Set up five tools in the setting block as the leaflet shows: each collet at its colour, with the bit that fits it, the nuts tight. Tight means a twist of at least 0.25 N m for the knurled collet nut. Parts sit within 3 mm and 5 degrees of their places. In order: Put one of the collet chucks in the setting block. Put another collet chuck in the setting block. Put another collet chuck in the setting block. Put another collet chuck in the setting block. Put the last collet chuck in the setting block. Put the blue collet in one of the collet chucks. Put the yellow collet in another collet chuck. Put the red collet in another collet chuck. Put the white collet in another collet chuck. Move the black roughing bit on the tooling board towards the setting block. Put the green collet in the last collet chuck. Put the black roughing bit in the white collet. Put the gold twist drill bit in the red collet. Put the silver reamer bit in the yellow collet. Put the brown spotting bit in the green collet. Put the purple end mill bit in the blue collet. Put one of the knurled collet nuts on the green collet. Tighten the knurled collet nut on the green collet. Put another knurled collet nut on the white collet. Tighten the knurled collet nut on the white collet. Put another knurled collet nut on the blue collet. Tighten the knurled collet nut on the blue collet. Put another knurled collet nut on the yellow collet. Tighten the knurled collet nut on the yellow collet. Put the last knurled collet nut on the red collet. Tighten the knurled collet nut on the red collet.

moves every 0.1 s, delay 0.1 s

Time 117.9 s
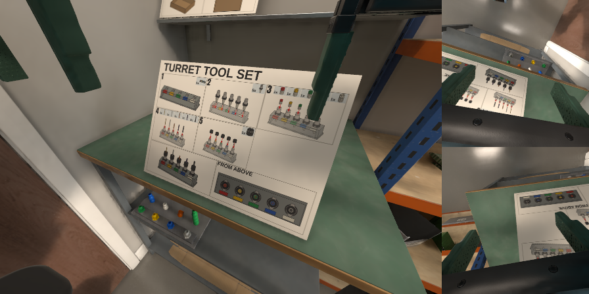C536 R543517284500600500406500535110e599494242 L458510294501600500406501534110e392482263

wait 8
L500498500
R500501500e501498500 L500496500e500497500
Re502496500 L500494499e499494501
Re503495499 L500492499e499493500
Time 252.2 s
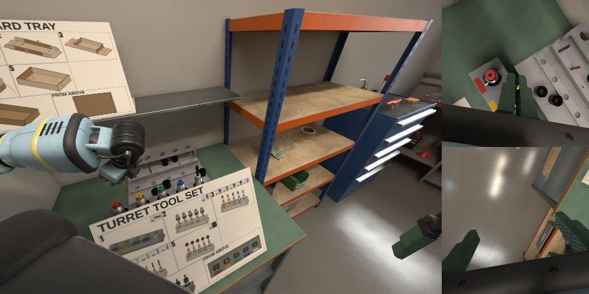C536 R594577271499600500413500550110e643553220 L420596336448584517529499596004e377545298

L499501494
hold
hold
hold
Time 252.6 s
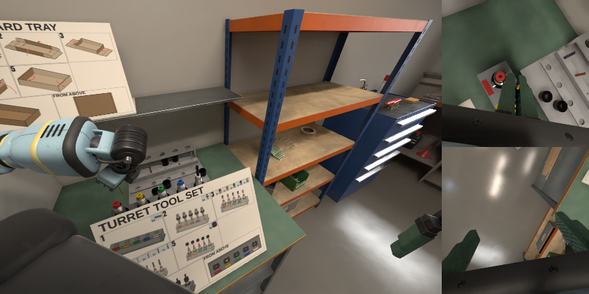C536 R594577271499600500413500550110e643553220 L420596333443581516526500597004e378544299

L494501496
L488503491
L485503489
L486504490
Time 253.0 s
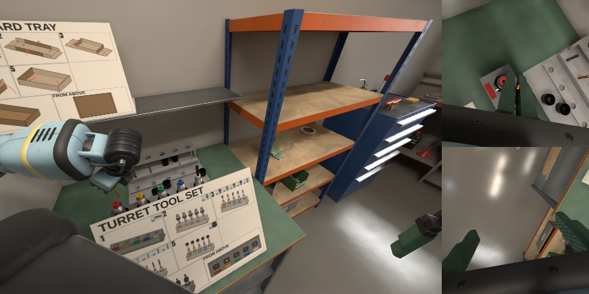C536 R594577271499600500413500550110e643553220 L416597330444581516526499597004e375545294

L491508495
L497512499499500501500
L500511500
L501507500500500500500
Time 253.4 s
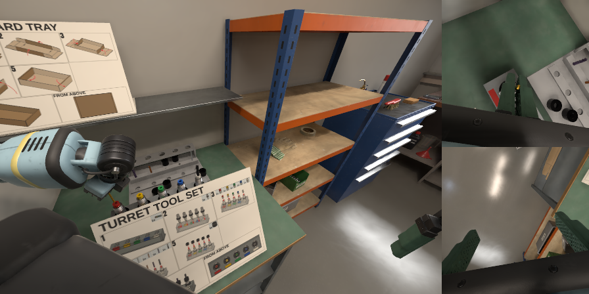C536 R594577271499600500413500550110e643553220 L413601329443581515526501597004e373547292

L501505500
L500504500
hold
L500501500
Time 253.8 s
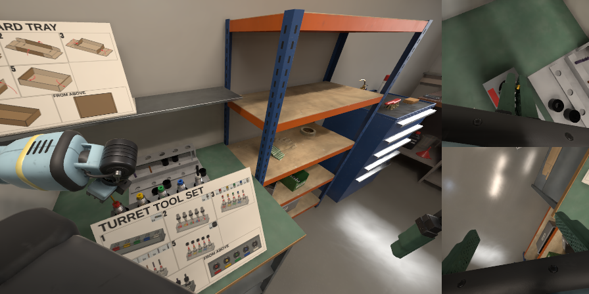C536 R594577271500600500413500550110e643553220 L413603329443581515526500597004e373547292

hold
hold
L500505500
L500511500
L500514500
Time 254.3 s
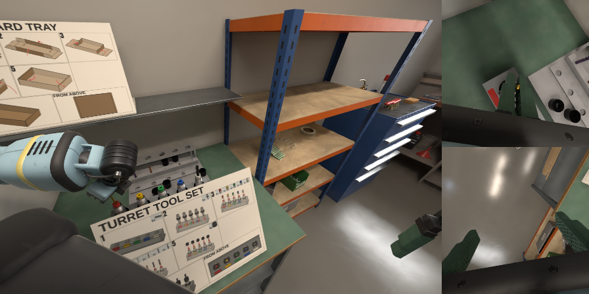C536 R594577271500600500413500550110e643553220 L413604329443581515526500597004e373548292

L500515500e502499503
L500513500
L500509500
L500505500
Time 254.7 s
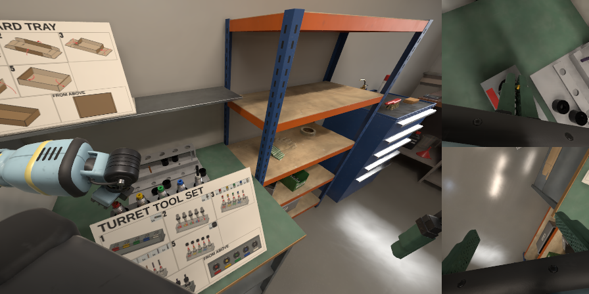C536 R594577271499600500413500550110e643553220 L413610328443581515526500597004e374548293

hold
hold
hold
L500500500500500500515
hold
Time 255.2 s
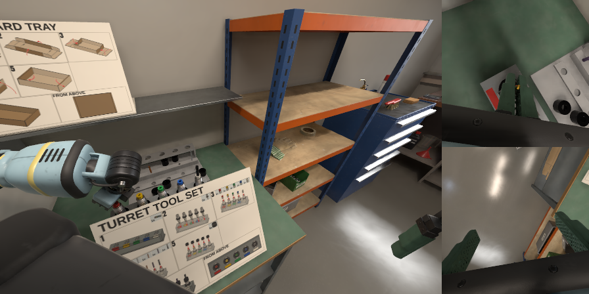C536 R594577271499600500413500550110e643553220 L413611328443581515526500597004e374548294

hold
hold
L501498500
L504487499
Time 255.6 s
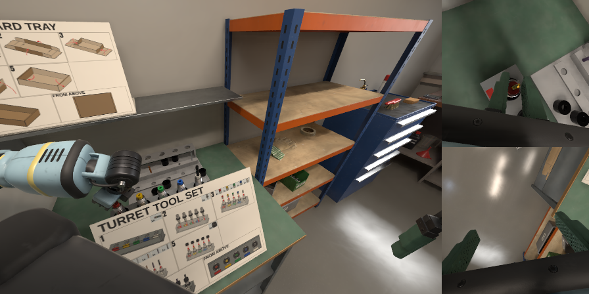C536 R594577271500600500413500550110e643553220 L413611328443581515526500597019e374548294

L508476498
L509475498500500499500
L510479500499501498500
L514485506498504496500
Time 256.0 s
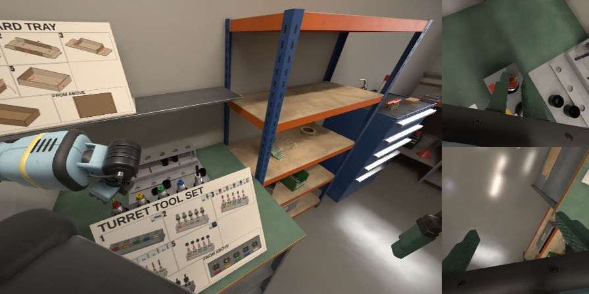C536 R594577271500600500413500550110e643553220 L417601328444582515527500596019e375545295

L519492514498508494500
L523502526498512494500
L526510537499515496500e518493520
L527517545499517498500
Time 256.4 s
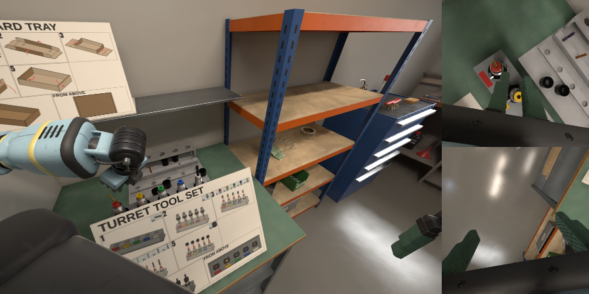C536 R594577271500600500413500550110e643553220 L425600336453586520540500592019e378544298

L527520550500519499500
L527523551500520499500
L528523552500521498500e526501522
L528524552499521498500
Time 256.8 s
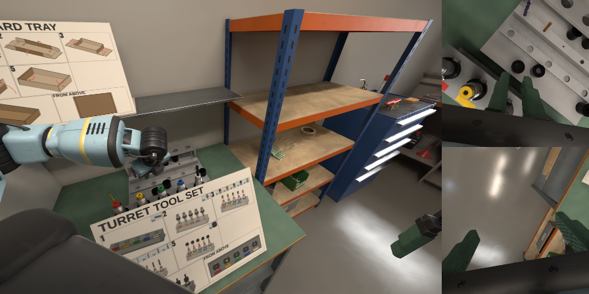C536 R594577271500600500413500550110e643553220 L437609358462587531564501577019e388543309

L527523552500520499500
L527524551500520499500
L527524551500520499500e530509518
L527524551500520499500e532510517
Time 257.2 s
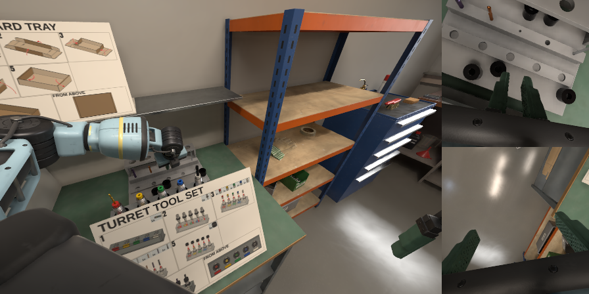C536 R594577271500600500413500550110e643553220 L449619380474588539584501555019e400545318

L526523551500520499500e534513515
L525522548500519499500e535516513
L522521545501517499500e536518512
L515520538501513500500
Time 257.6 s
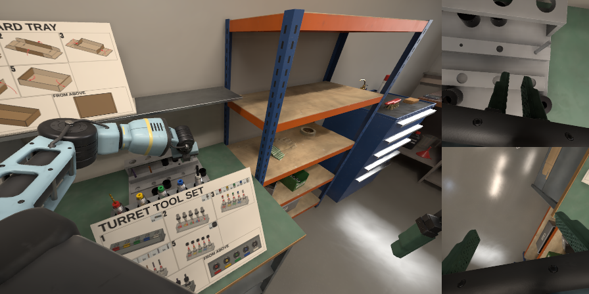C536 R594577271500600500413500550110e643553220 L460629402486589544596500529019e416551325

L508514530501508500500
L503507517
hold
hold
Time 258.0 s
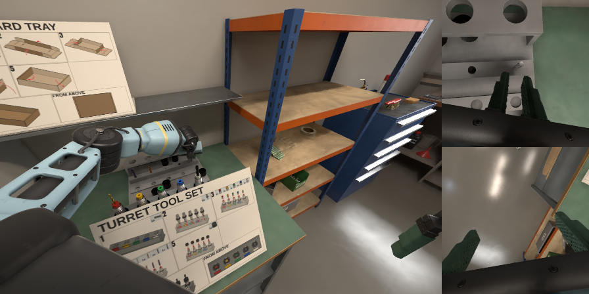C536 R594577271500600500413500550110e643553220 L464634412491588546598500519019e427557327

hold
hold
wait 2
L499500501
hold
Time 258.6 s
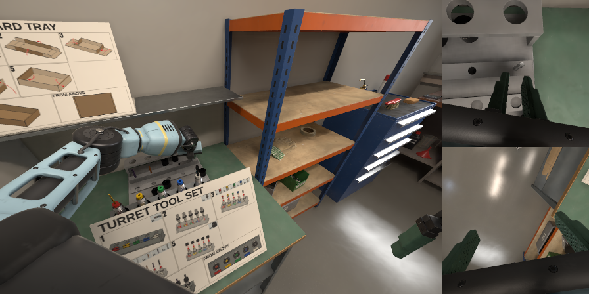C536 R594577271499600500413500550110e643553220 L464634412491588546598500519019e427557327

L500500500500501500500
hold
hold
L501501501500494500500
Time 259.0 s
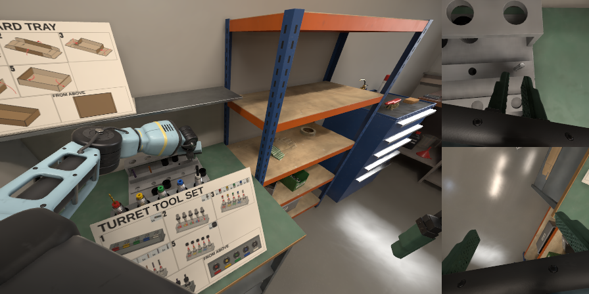C536 R594577271500600500413500550110e643553220 L463634412491588546598500519019e427557327

L501502502500489500500
L500503506500491500500
L497504510500495500500
L496506514500497500500
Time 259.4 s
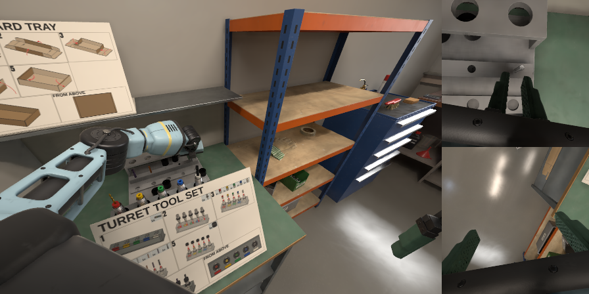C536 R594577271500600500413500550110e643553220 L463635413486588545596500529019e432559328

L495507516500499500500
L497506511
L498503505500500500481
hold
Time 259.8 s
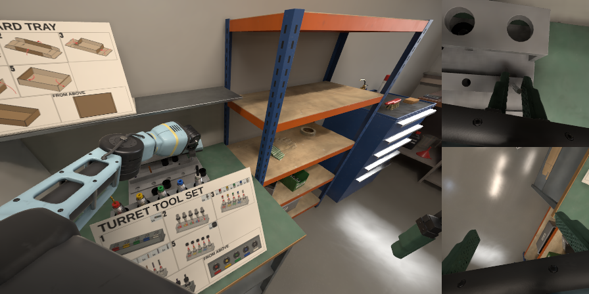C536 R594577271500600500413500550110e643553220 L462637419485588544595500531019e440563328

hold
hold
L500498501
L500489500
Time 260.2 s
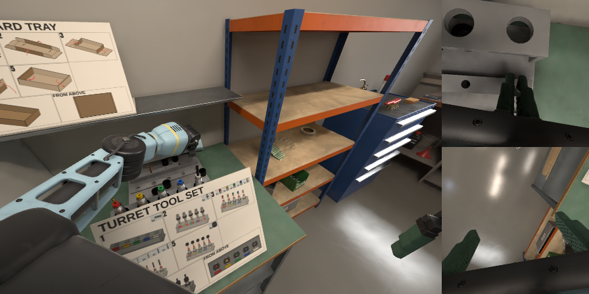C536 R594577271500600500413500550110e643553220 L462638419485588544595500532005e440564328

L500480500
L499479499501500500500
L500482497502500501500
L497486491505498502500
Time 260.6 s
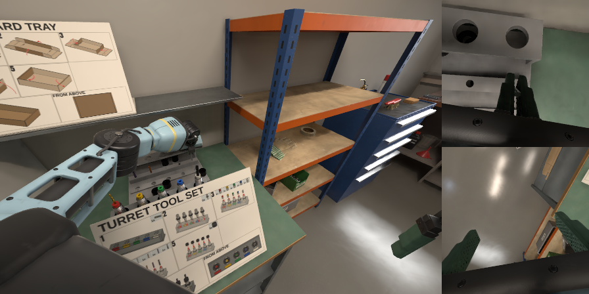C536 R594577271500600500413500550110e643553220 L462631419485588545595500531005e437559328

L496488483507495503500
L492487473506493502500
L489485465504491501500
L485481456501489500500e467478492
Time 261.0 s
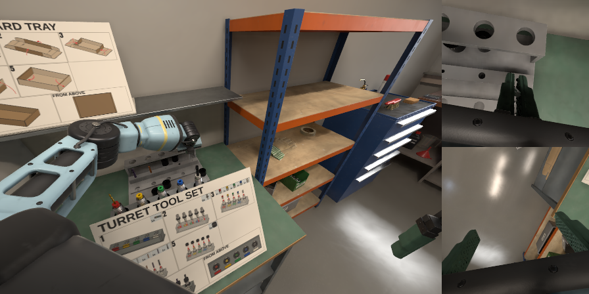C536 R594577271499600500413500550110e643553220 L460625412479583551593500537005e425552327

L483479450498487500500
L483477448496486499500
L483478447496486499500
L482477447497486499500
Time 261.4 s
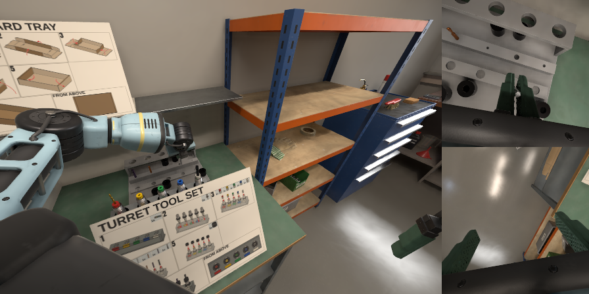C536 R594577271499600500413500550110e643553220 L453616391471584547585499553005e410544322

L482478447498485499500e474488485
L482477447497485499500
L483477447497486499500
L483477448497486499500
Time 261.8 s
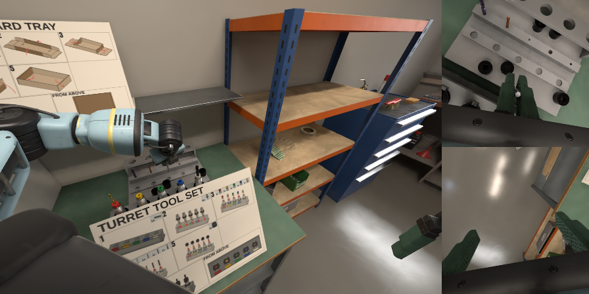C536 R594577271499600500413500550110e643553220 L445606368464585538571499570005e397539315

L483480451497486499500
L486483458497488499500e483495485
L489487466497491499500
L492495476498493499500
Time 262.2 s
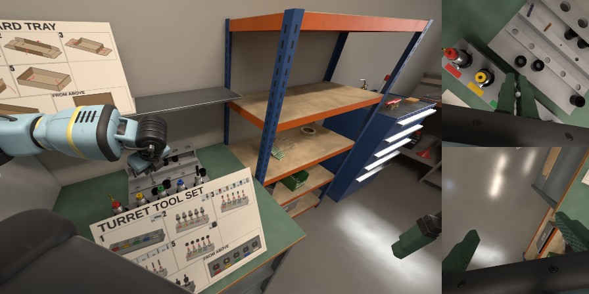C536 R594577271499600500413500550110e643553220 L439597347460587528556499583005e388538308

L495503484499495499500
L498503492
L499501497499499500500
hold
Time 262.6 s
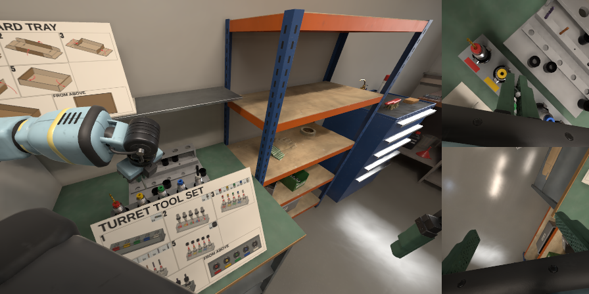C536 R594577271499600500413500550110e643553220 L436597340459588524550499587005e385539305

hold
L494502499
L487503497
L484503495
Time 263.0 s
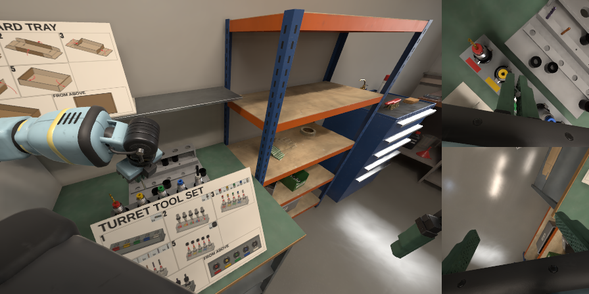C536 R594577271499600500413500550110e643553220 L435597339459588523550500587005e384539304

L486503496
L492508498
L498513499
L500511500
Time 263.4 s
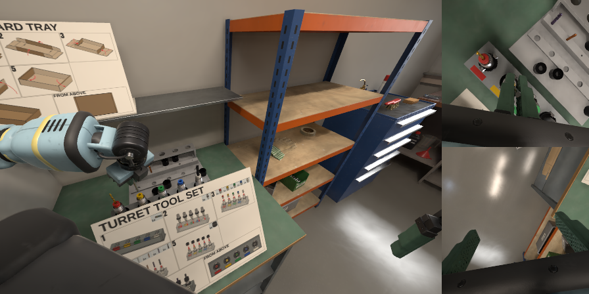C536 R594577271500600500413500550110e643553220 L430599338459588523550500587005e380541300

L500507501
L500505500
L500504499
L500503500
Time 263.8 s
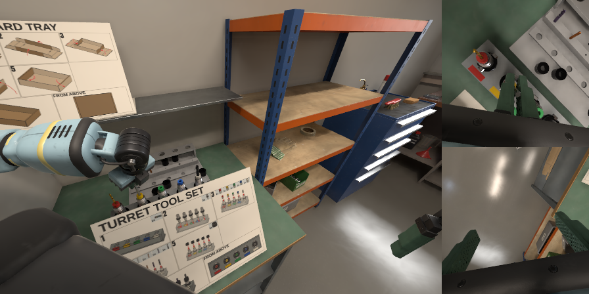C536 R594577271500600500413500550110e643553220 L430603338459588523550500587005e380543300

hold
hold
hold
hold
L500505500
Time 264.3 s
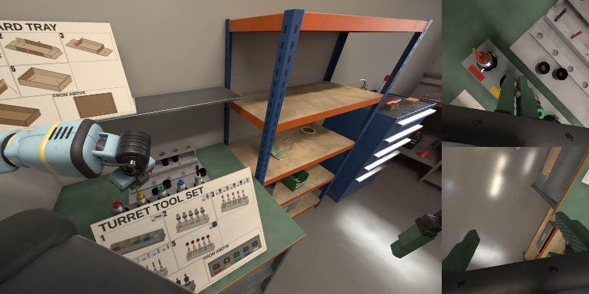C536 R594577271500600500413500550110e643553220 L430604338459588523550500587005e380543300

L500511500
L500514500
L501514500
L501512500
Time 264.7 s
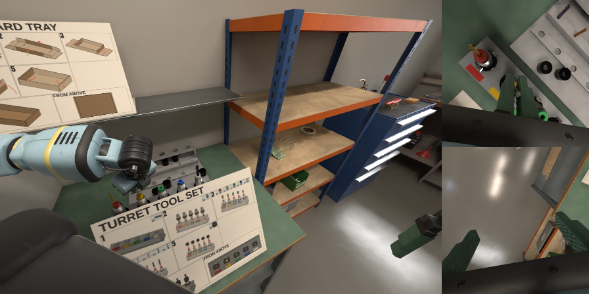C536 R594577271500600500413500550110e643553220 L430608338459588523550500587005e380544301

L500510500
hold
L500502500
hold
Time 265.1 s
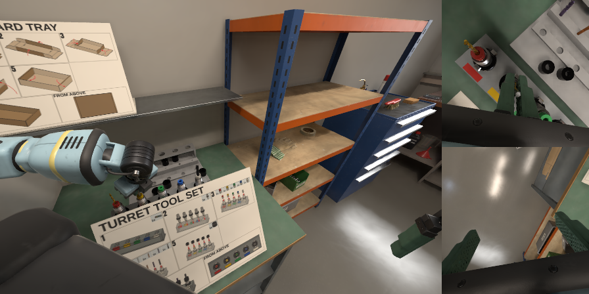C536 R594577271500600500413500550110e643553220 L430611338459588524550500587005e381545302

hold
L500501500
L500501500500500500515
hold
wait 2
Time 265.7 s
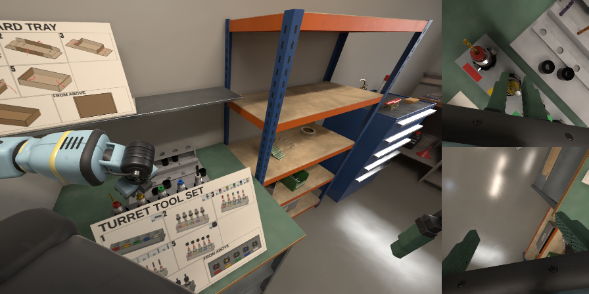C536 R594577271499600500413500550110e643553220 L430612338459588524550500587020e381545302

L500497500
L503486498e500492500
L506474497
L507469497
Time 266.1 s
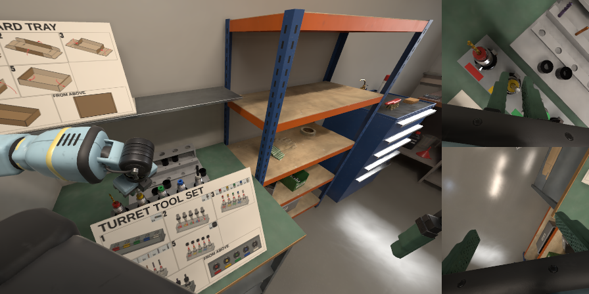C536 R594577271500600500413500550110e643553220 L430607337459588524550500587020e381544301

L505470499500501500500
L500475505500501501500
L495482513501502502500
L492495524501503502500
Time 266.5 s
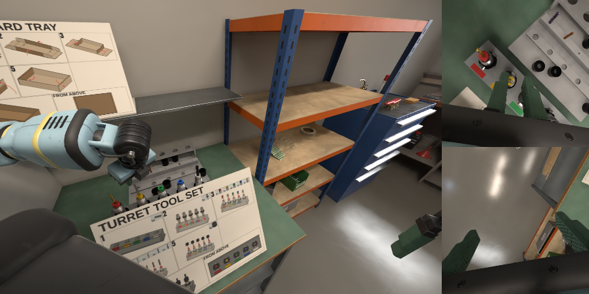C536 R594577271500600500413500550110e643553220 L432595338459588524551500586020e381540301

L490508533501503503500
L489521540502504503500e506502507
L489529545503505502500
L488533548502505502500
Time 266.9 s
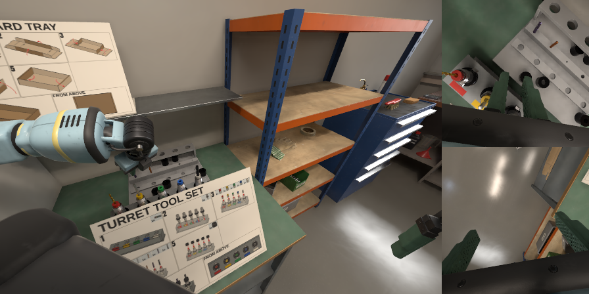C536 R594577271499600500413500550110e643553220 L426602356457585529556500583020e383541304

L488534548502505503500
L489535548503506502500
L489535547503506502500
L489534544502505502500e520509516
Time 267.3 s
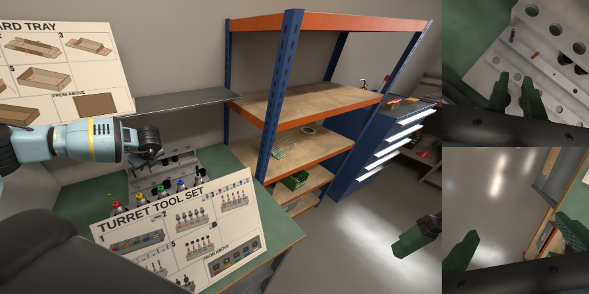C536 R594577271500600500413500550110e643553220 L421617377456583535563501578020e390545310

L489533541502504502500e520509515
L490528532502503501500e516510512
L491524521502502500500
L494513512
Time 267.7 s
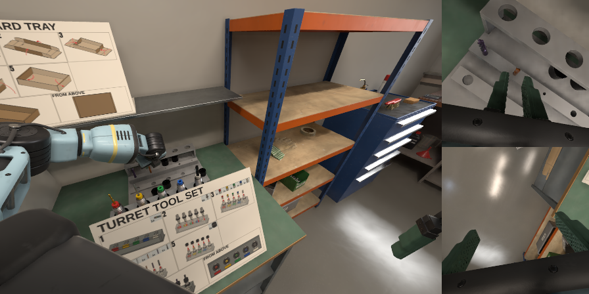C536 R594577271499600500413500550110e643553219 L417628389456581538566501575020e396548315

L498504504501501500500
hold
hold
hold
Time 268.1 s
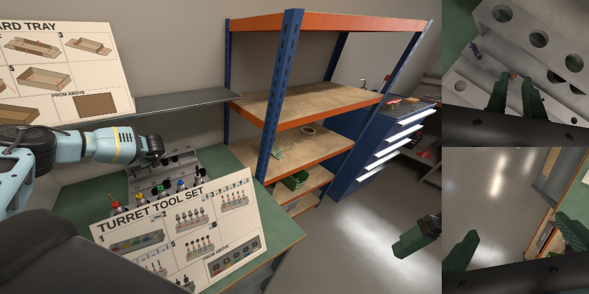C536 R594577271500600500413500550110e643553220 L416630391456581539567500575020e397550316

hold
L497507501
L495513502
L493515504
L492514506
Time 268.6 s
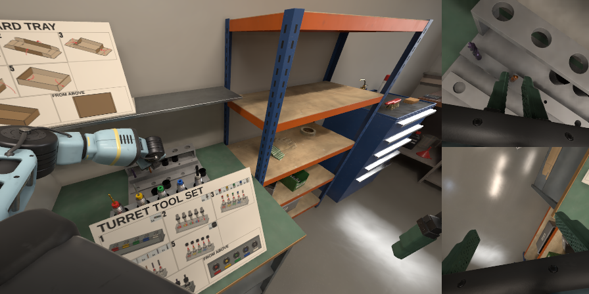C536 R594577271499600500413500550110e643553220 L415633392456581539567500575020e398551316

L495510505
L498505503500500500480
hold
hold
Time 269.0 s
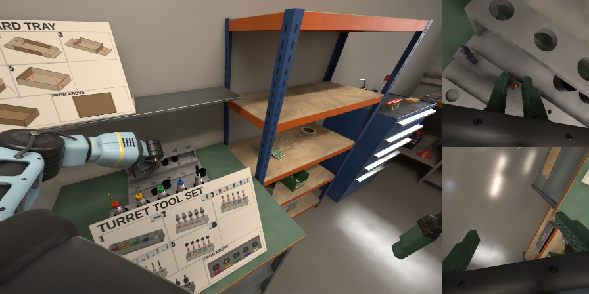C536 R594577271500600500413500550110e643553220 L412637394456581539566500575019e399553317

hold
L500498500
L500489500
L500479499
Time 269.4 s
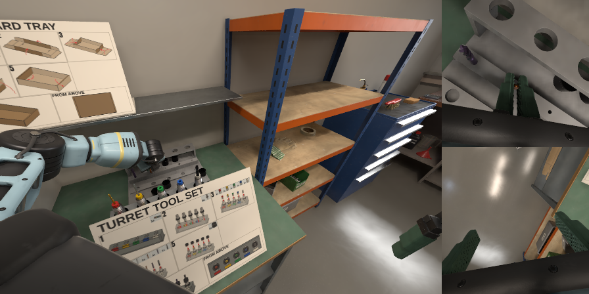C536 R594577271500600500413500550110e643553220 L412637394456581539566500575007e399553317

L501476498
L503478496500499500500
L510479489501497501500e498488498
L517479480501494502500
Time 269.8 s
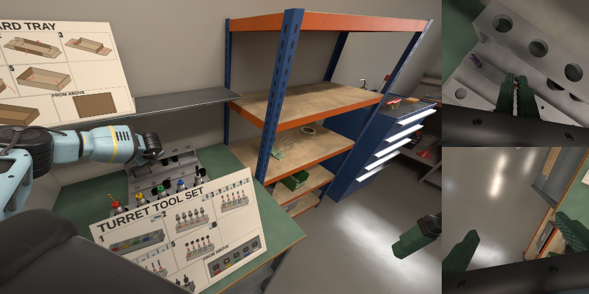C536 R594577271500600500413500550110e643553220 L413628393456581539566500575007e396550315

L524475472500492501500
L529474465499490500500
L532471463500489500500
L533471461499488500500
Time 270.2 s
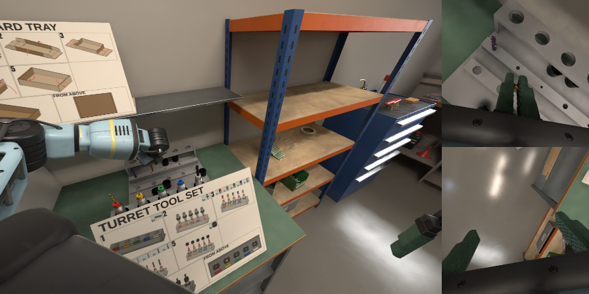C536 R594578271499600500413500550110e643553220 L423618382451580535557499582007e396545315

L534472461499488500500e514486508
L534472461499488500500
L533473462499488500500
L532474464499489500500e520484508
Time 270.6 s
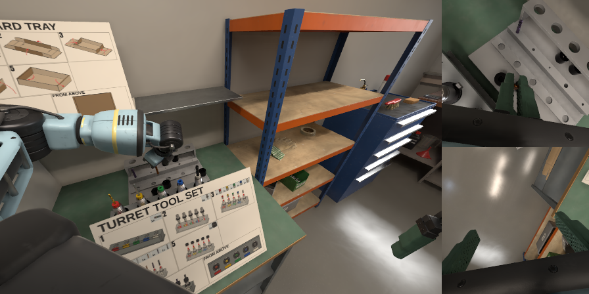C536 R594577271499600500413500550110e643553220 L438605365446580526543499590007e401539317

L527480470499491500500e520480507
L521485476499492499500e518479504
L515495483499494499500e515485503
L510500489500496500500e511492503
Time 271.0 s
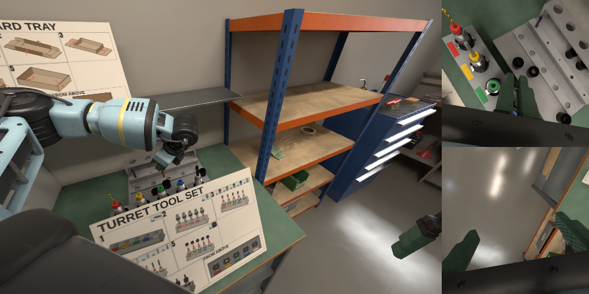C536 R594577271499600500413500550110e643553220 L449596351444581517529500596007e408532320

L505505494e506499503
hold
L500499500500500499500
hold
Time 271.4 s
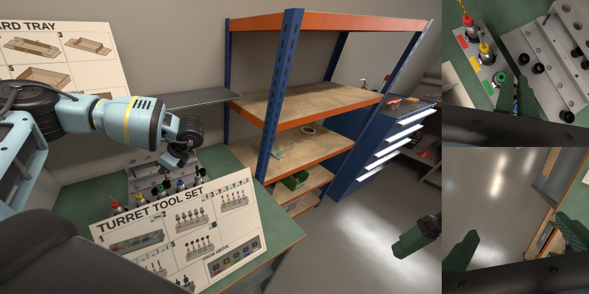C536 R594577271500600500413500550110e643553220 L452596348443581516526500597007e412530321

L499500499
L495501496
L489502493
L486503491
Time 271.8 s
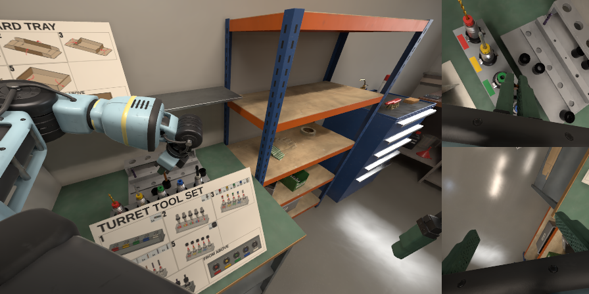C536 R594577271499600500413500550110e643553220 L451596348443581515526500597007e410530320

L487504491
L492508495
L497511498
L500510500
